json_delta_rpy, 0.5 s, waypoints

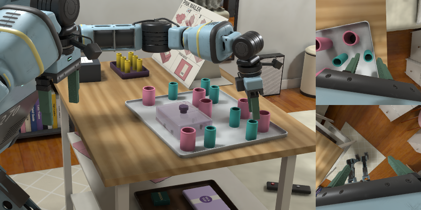R 360 -239 288, 0 0 -100, 0 -100 0, 110. L 706 326 95, 17 5 -98, 29 -96 0, 49. Base. Camera 805 -1110 698, -25 89 -38, 96 28 2

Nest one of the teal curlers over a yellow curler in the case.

{"right": {"position": {"x": 0.2, "y": -0.3, "z": -0.2}, "rotation": {"roll": 0.0, "pitch": 0.1, "yaw": 0.0}}, "left": {"position": {"x": 0.0, "y": -1.8, "z": -39.5}, "rotation": {"roll": 0.0, "pitch": 0.1, "yaw": 0.0}, "grip": 0.38}, "base": {"forward": 0.0, "left": -0.1, "turn_left": 0.0}}
